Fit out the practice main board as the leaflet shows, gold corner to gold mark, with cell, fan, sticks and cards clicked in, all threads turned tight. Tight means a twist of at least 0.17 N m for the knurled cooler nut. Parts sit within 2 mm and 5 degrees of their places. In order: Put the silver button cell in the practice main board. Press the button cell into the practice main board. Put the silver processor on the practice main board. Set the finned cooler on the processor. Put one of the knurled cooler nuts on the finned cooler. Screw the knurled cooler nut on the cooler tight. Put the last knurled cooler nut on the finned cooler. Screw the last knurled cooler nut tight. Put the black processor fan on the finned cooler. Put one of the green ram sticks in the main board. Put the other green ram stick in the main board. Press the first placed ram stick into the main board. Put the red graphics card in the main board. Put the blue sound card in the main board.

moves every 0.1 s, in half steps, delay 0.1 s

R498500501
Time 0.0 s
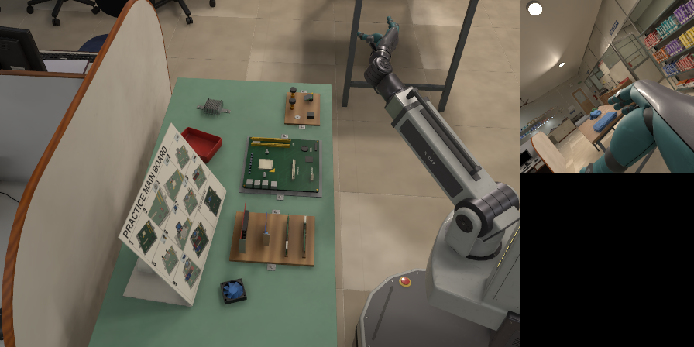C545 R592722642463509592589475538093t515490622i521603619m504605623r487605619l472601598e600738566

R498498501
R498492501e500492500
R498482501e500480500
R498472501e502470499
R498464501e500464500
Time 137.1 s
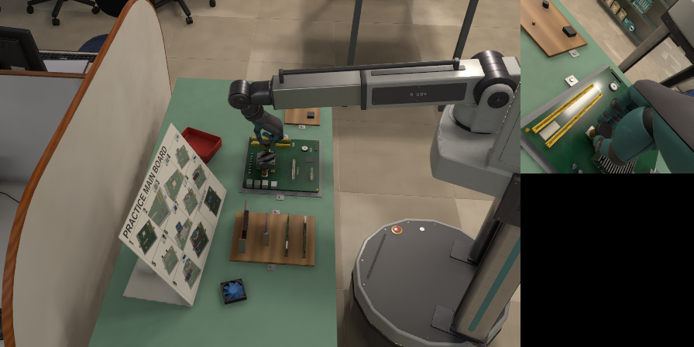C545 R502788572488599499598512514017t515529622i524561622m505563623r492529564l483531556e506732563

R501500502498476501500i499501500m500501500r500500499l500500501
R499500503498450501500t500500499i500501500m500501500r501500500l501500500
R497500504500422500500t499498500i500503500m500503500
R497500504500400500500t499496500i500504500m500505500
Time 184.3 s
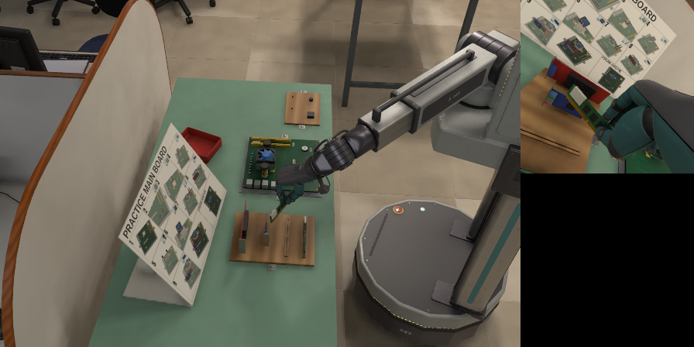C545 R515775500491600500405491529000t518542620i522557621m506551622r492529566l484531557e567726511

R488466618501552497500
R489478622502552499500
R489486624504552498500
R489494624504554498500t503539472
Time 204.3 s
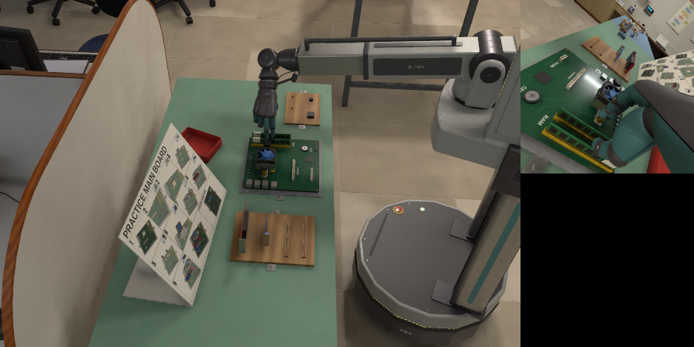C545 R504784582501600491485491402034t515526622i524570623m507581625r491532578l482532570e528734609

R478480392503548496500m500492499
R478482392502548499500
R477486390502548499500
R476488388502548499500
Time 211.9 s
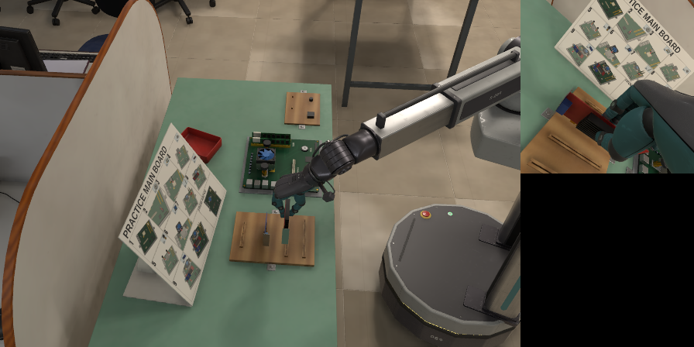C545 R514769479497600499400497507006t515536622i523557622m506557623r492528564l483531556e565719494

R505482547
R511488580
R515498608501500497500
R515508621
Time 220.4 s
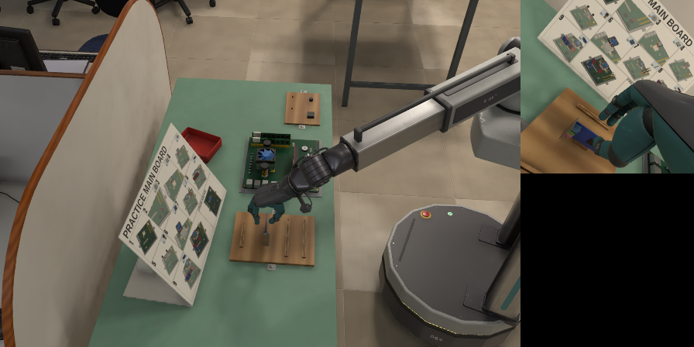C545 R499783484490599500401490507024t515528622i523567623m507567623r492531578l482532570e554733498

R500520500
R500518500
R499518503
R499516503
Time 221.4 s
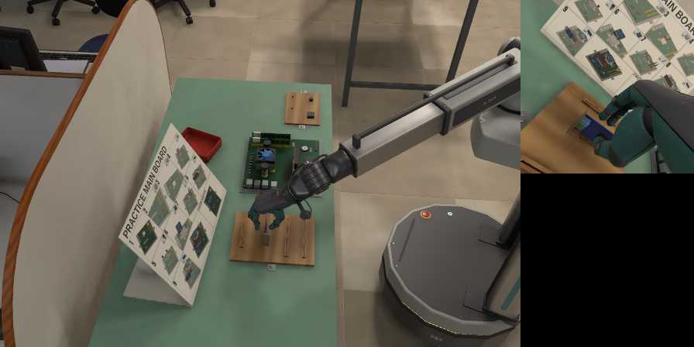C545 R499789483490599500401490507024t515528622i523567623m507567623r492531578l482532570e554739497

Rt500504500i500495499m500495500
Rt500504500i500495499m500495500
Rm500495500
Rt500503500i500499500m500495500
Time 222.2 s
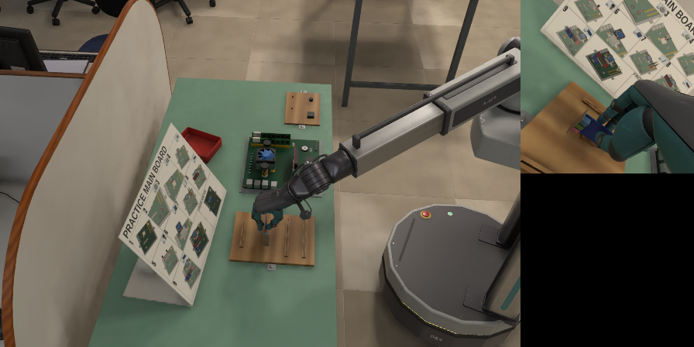C545 R499789483490599500401490507006t515536622i523559622m507555623r492531578l482532570e554739497

Rt500502500m500499500
Rt500499500i500502501
hold
Ri500499500
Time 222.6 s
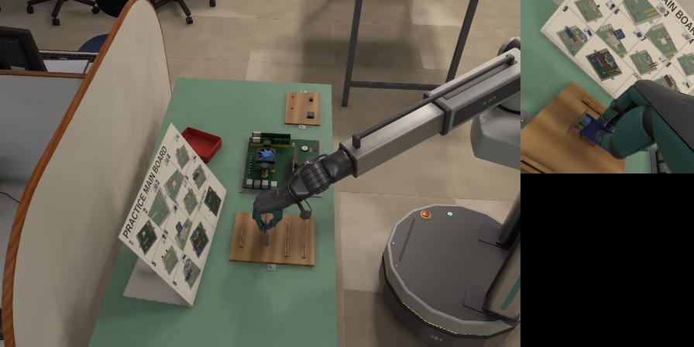C545 R499789483490599500401490507003t515537622i524557622m507553623r492531578l482532570e554739497

Ri500496499
hold
Ri500496499
Rt502518493i498493498m499490495r500499498l500500499
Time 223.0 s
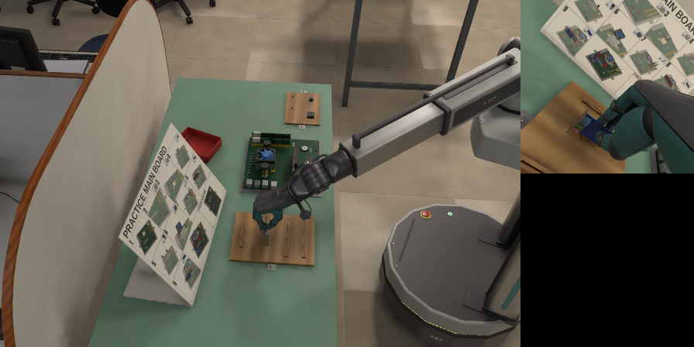C545 R499789483490599500401490507002t515536622i524554621m507553623r492531578l482532570e554739497

Rt505535481i496485494m498481489r500499496l501499497
Rt508544468i495479489m497476483l502499496
Rt508541469i497479489m497476483r500499496l502499496
R499496503t509540470r500499496l502500496
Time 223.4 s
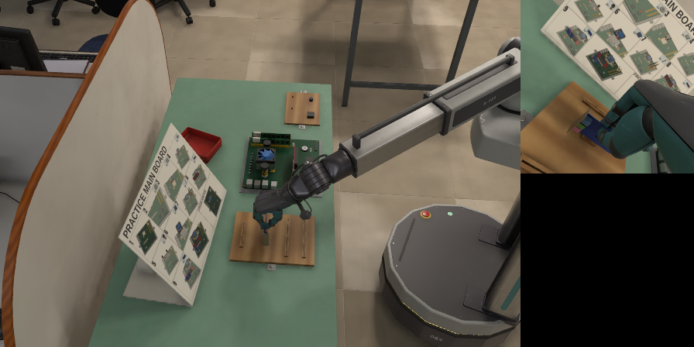C545 R499789483490599500401490507000t514541621i520552620m506551623r492531575l483531567e554739497

R499486503t508539471r500499496l501499496
R501470506r500499496l501499496
R509454516r500499496l501499496
R519444531r500499496
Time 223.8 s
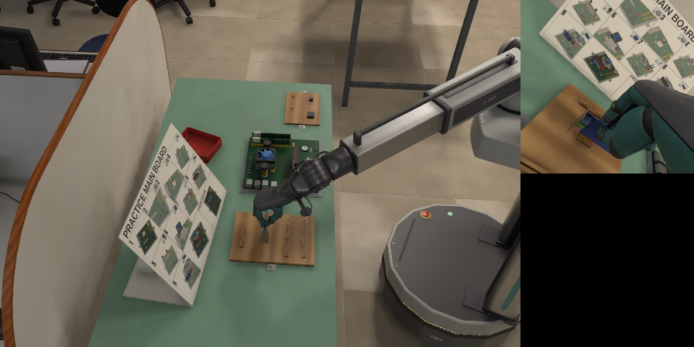C545 R500785484490599500401490507000t515542620i522552620m506551622r492529571l484530562e555736498

R534438554498498501500r500499496
R547438575r500499496l500501499
R555446586499498498500
R558458591501498497500r500500496l500501499
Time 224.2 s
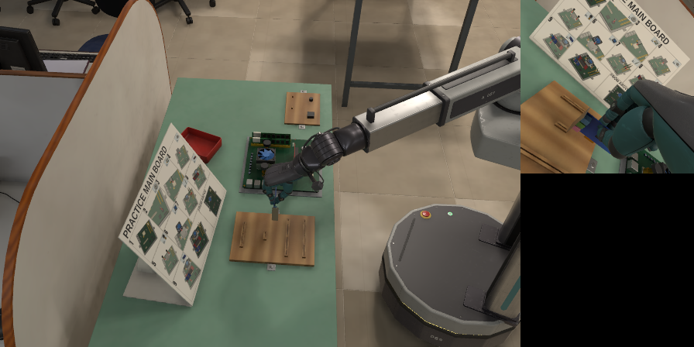C545 R506774494489599500401489507000t515542620i522552620m506551622r492528568l484530559e562725508

R561468597
R562476598500498500500
R563486600499498498500
R563498600499498498500
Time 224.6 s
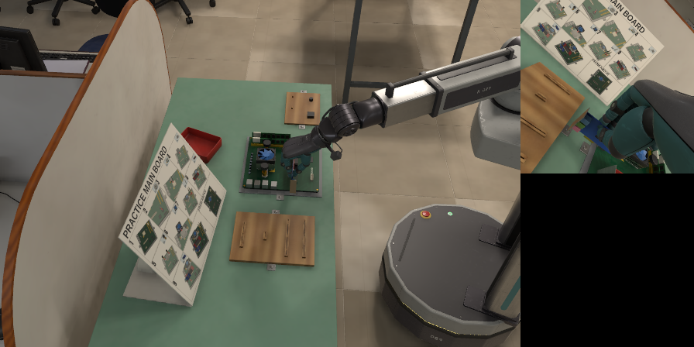C545 R521766517489599499401489505000t515542620i522552620m506551622r492528566l484531557e576719527

R561516597502498499500
R558536591502498499500t507539472r500500497l500500499
R547558575499498498500
R534572554499498498500
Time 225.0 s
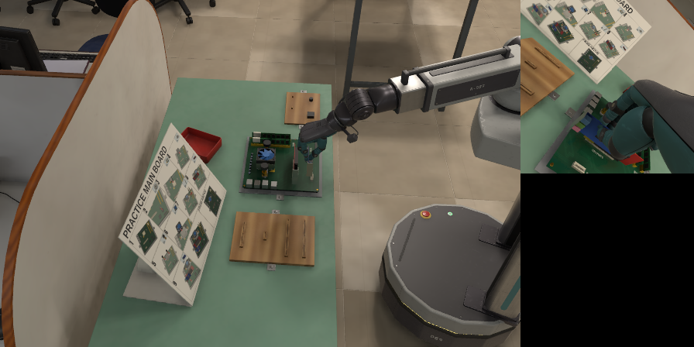C545 R534771536490599499401490503000t515542620i522552620m506551622r492528565l483531557e589721545

R520566533
R508550514
R501528506
hold
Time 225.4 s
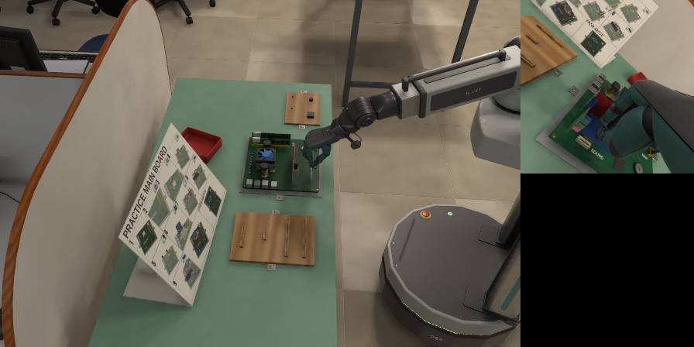C545 R537783542490600499401490502000t515542620i522552620m506551622r492528564l483531556e594732552

hold
Rt506538473r499501499l501500501
hold
R500504500503502501500
R500508500503504501500
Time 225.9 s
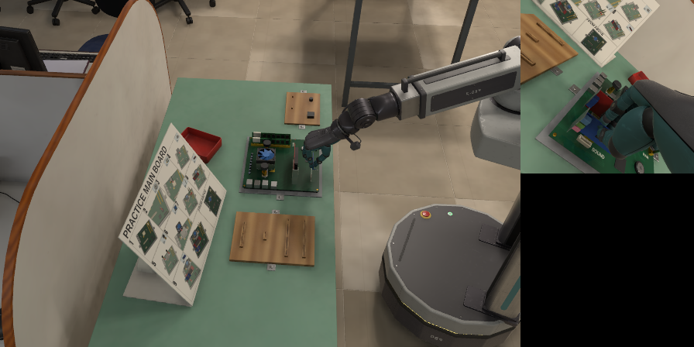C545 R537784542490600499401490503000t515541620i522552620m506551622r492529564l483531556e594733552

R500508500
R498508501
R498510501
R499510503
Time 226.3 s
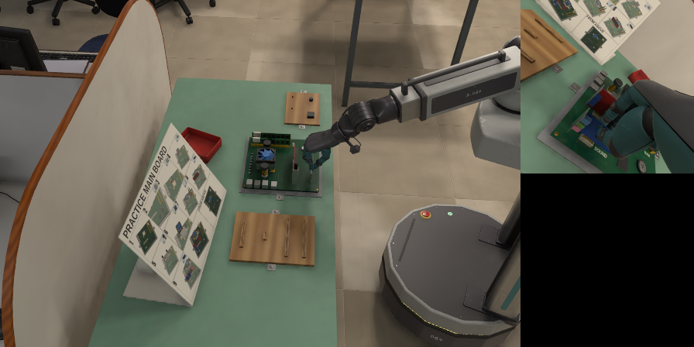C545 R537786542490599500401490504000t515541620i522552620m506551622r492529564l483531556e594734550

hold
hold
R499506503
R499512503
R499518503
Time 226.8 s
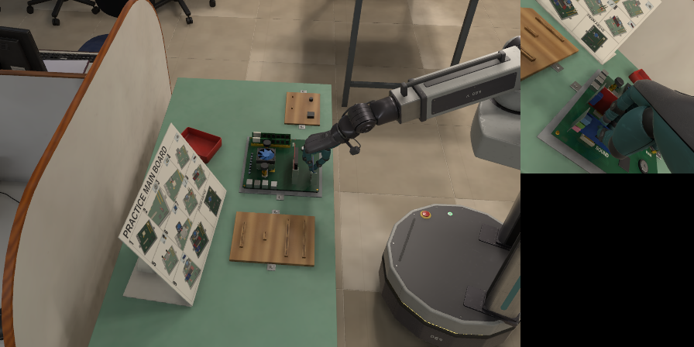C545 R537787542490599500401490504000t515541620i522552620m506551622r492529564l483531556e594736550

R499524503
R499530503t508540470l500500501
R499532503
R499532503
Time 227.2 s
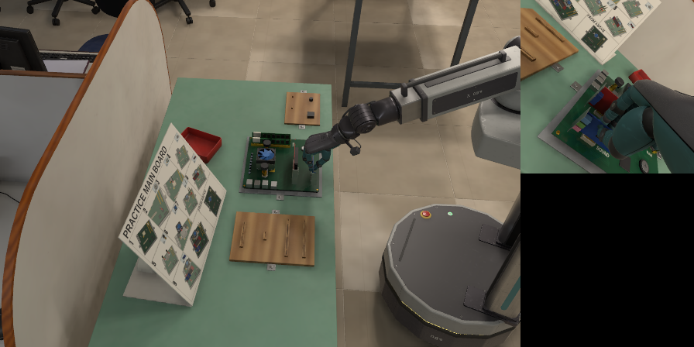C545 R537788542489599500401489504000t515542620i522552620m506551622r492529564l483531556e594736550

R498532501
hold
hold
R499520503
R499510503
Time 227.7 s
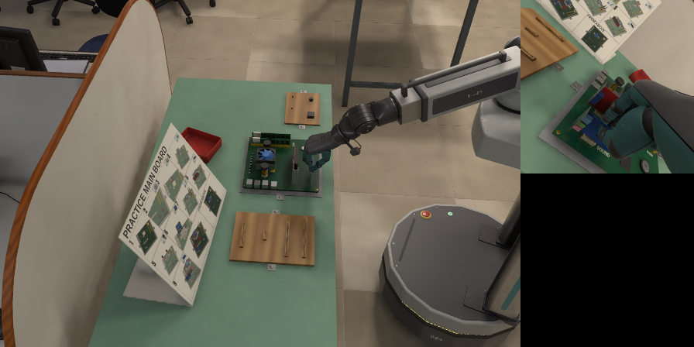C545 R537788542489599500401489504000t515542620i522552620m506552622r492529564l483531556e594737550

R499502503
R499496503
R499494503
hold
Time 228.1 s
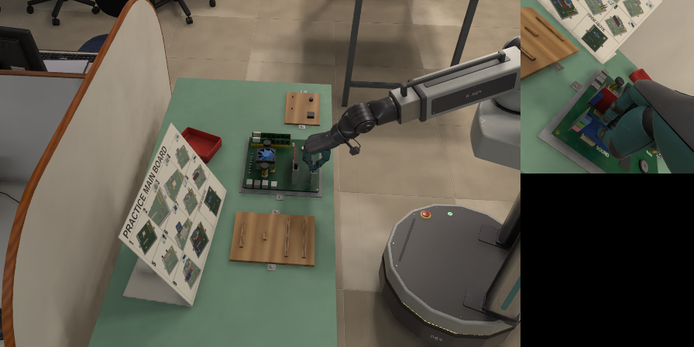C545 R537788542490600500401490504000t515542620i522552620m506551622r492529564l483531556e594736550

hold
Rt504523488i498489496m499487493r500500499
Rt499500500i500499500m500499500r500500499
Rt500499500i500501500m500501500r499500500
Rr499500500
Rt500501499i500501500m500501499r500500499
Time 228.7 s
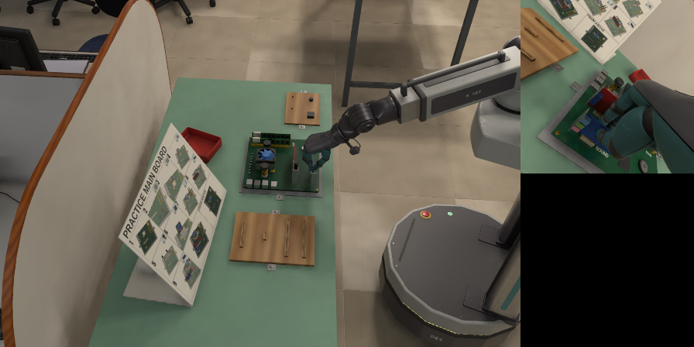C545 R537787542490599500401490504000t515539621i522553621m506553623r492529564l483531556e594735550

Rt500500499i500501500r500500499
Rt500496499i500505501m500505499r501500500l500500501
Rt500491500i500511501m500510500r500500503l500500502
Rt500489501i501513501m500513500r500502510l500501507
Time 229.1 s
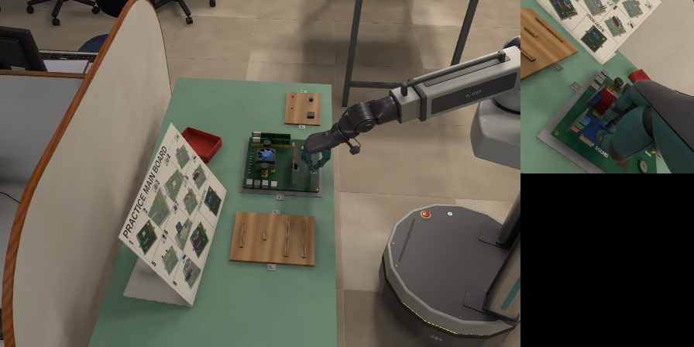C545 R537787542490599500401490504004t515537620i522557622m506556622r492529565l482531557e594735550

Rt500488502i501514501m500513501l500501511
Rt500489501i501513500m500512500r499502509l500501508
Rt500489501i501513500m500511500l500501506
Rt500490500i500510500m500510500
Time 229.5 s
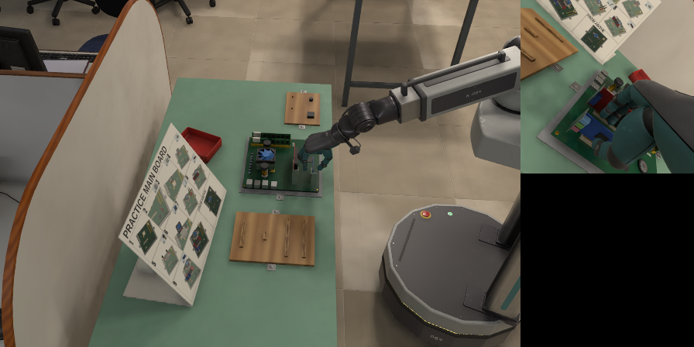C545 R537787542490599500401490504034t515524622i523574623m506572623r492531576l482532566e594735550

Ri500505500r500501502l500501502
Ri500501500l500501502
hold
hold
Rl500500501
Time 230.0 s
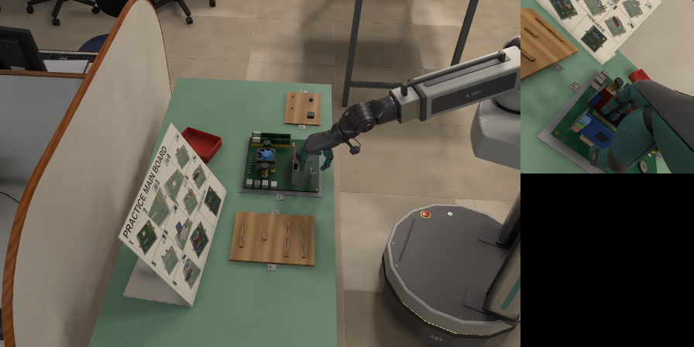C545 R537787542490599500401490504049t515515622i524580623m506580623r491532578l482533569e594735550

R498490501
R498472501
R496456500500500504500l500500501
R489448501499500510500
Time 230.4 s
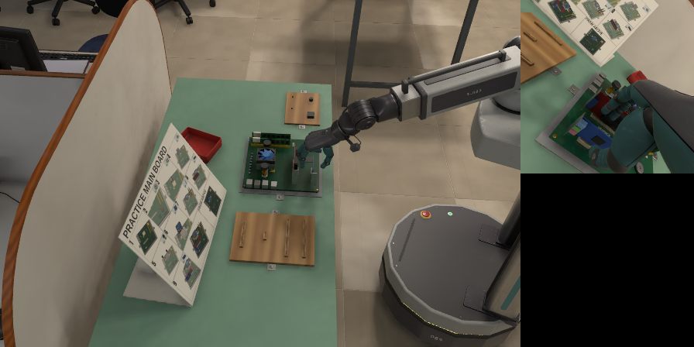C545 R537783542489599500401489504049t515515622i524580623m506580623r491532578l482533570e594733550

R474440498495500521500
R456434494491500534500
R445430491490500544500
R442436493492500548500
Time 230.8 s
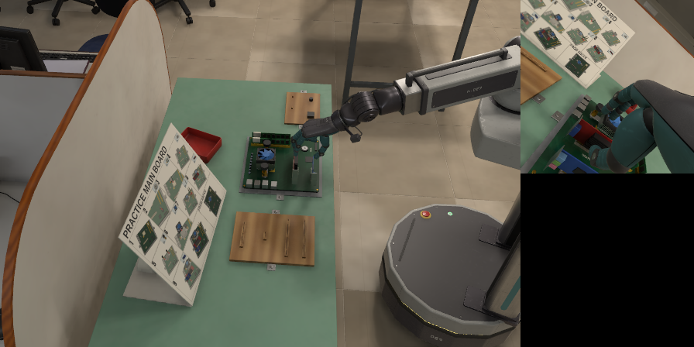C545 R530769540471596496404471505049t515515622i524580623m506580623r491532579l482533570e595727551

R447450494492500545500
R457470496491500539500
R473488496494500526500
hold
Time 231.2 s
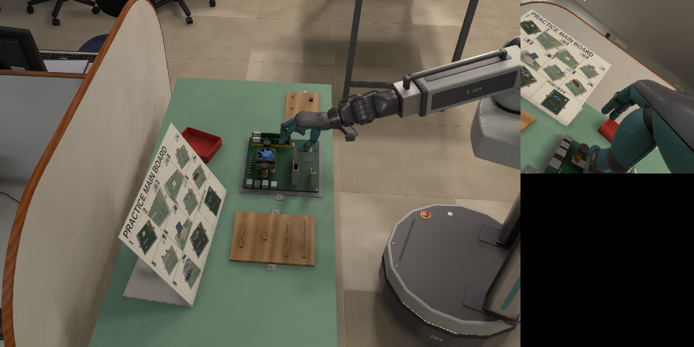C545 R519760538445583491417445508049t515515622i524580623m506580623r491532579l482533570e594729550

R496500502
hold
hold
hold
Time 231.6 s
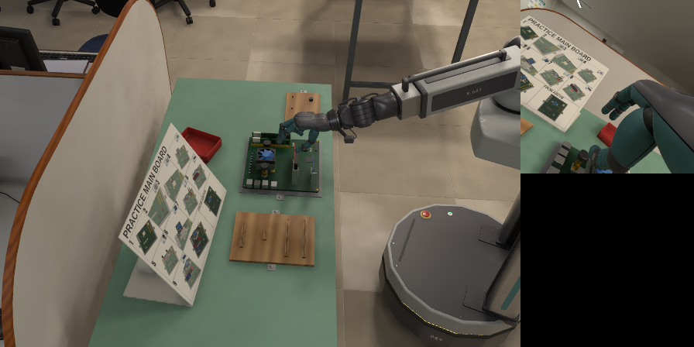C545 R518760538442581490418443508049t515515622i524580623m506580623r491532579l482533570e594731550

hold
hold
hold
hold
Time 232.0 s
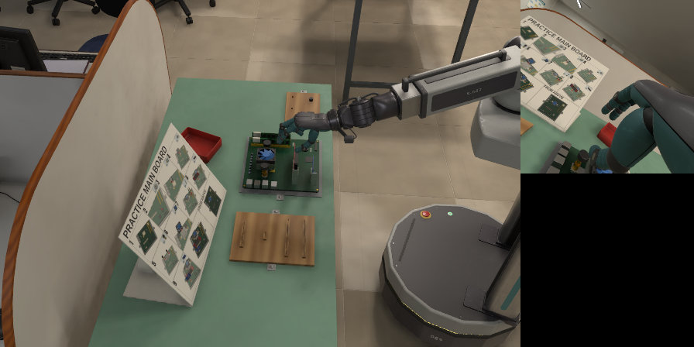C545 R518760538442581490418443508049t515515622i524580623m506580623r491532579l482533570e594731550

hold
hold
hold
hold
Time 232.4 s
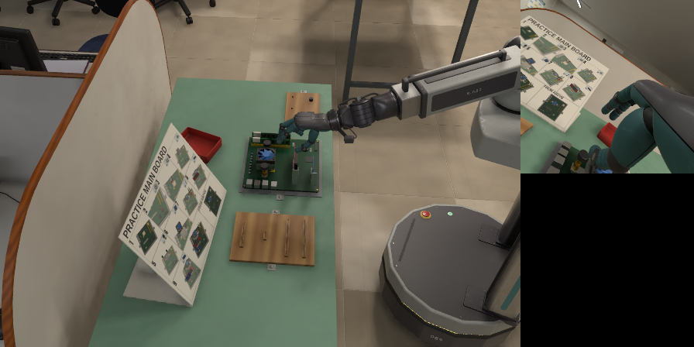C545 R518760538442581490418443508049t515515622i524580623m506580623r491532579l482533570e594731550

done
